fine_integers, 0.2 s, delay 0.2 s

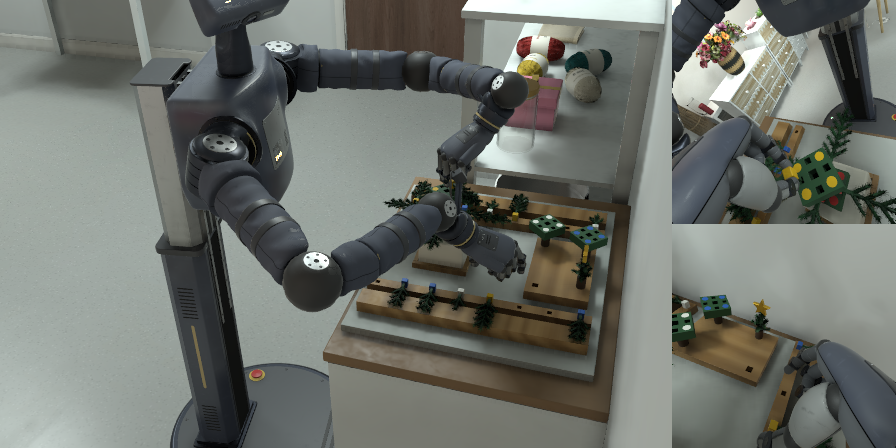R 586 -122 133, 6 42 -91, 99 -15 0, 50, tips 15 2 125, 15 91 126, 7 43 74, -10 40 66, -21 39 59. L 483 30 231, -6 7 -100, 79 62 0, 1, tips 15 -35 124, 16 -58 125, 7 -45 62, -10 -43 56, -22 -42 51. Base. Camera 559 -1404 1100, -19 81 -56, 98 19 -5
58601,-12246,13271,-21392,-18369,-4730,5041,1495,182,12457,1506,9132,12551,663,4313,7386,-993,3991,6586,-2113,3863,5916,48274,3012,23103,-13374,-27424,-585,139,1545,-3507,12436,1607,-5808,12508,681,-4483,6236,-999,-4342,5561,-2184,-4171,5055,0,0,0

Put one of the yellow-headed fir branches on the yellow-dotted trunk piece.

58604,-12233,13273,-21394,-18371,-4731,3280,1502,1404,12461,1508,7869,12556,664,4364,7332,-997,3996,6604,-2075,3871,5874,48341,3144,22982,-13400,-27500,-627,34,1694,-4626,12110,1777,-4726,12124,676,-4429,6298,-1011,-4369,5540,-2124,-4086,5120,-22,0,4
